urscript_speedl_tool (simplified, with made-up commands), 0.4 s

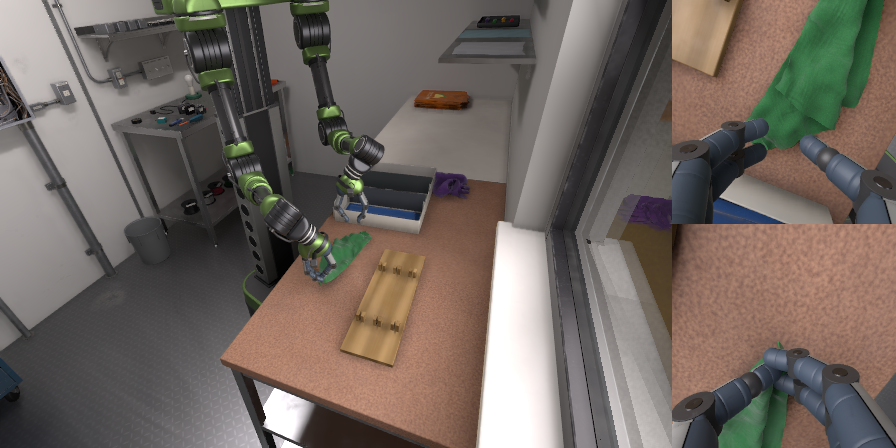R -98 710 765, 0 100 0, -99 0 -12, 0, tips 0 -10 141, 12 -7 142, -12 -3 144. L 15 662 998, 5 98 -18, -99 6 8, 26, tips 0 22 146, 12 -21 147, -12 -22 147. Base. Camera 768, -4 57 82, 100 6 0

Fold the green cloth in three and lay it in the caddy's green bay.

right: speedl(in_tool([0.002, 0.001, 0.001, 0.00, 0.00, 0.00]), a=5)
right: rq_move(254)
right: set_thumb([0.000, 0.000, 0.000])
right: set_index([0.000, 0.000, 0.000])
right: set_middle([0.000, 0.000, 0.000])
left: speedl(in_tool([0.101, 0.023, 0.072, -0.04, -0.21, 0.23]), a=5)
left: rq_move(202)
left: set_thumb([0.000, 0.000, 0.000])
left: set_index([0.000, 0.000, 0.000])
left: set_middle([0.000, 0.000, 0.000])
set_base([0.000, 0.000, 0.000])
